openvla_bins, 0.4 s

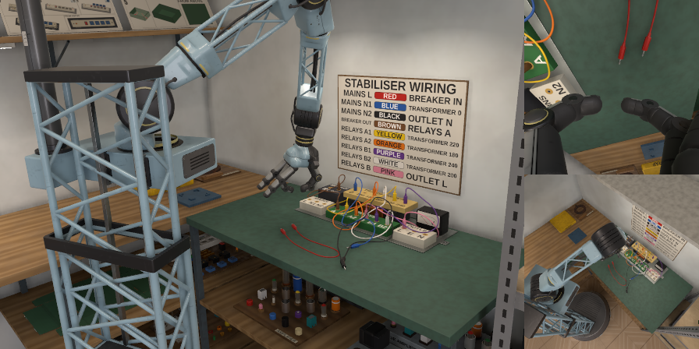R 120 57 1674, -10 91 41, -93 6 -36, 25, tips 0 -25 158, 30 125 157, 0 23 160, -30 125 157. Camera 1505, -5 -96 -29

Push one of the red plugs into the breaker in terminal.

117 174 108 167 153 149 41 128 128 128 128 128 128 128 128 128 128 128 128
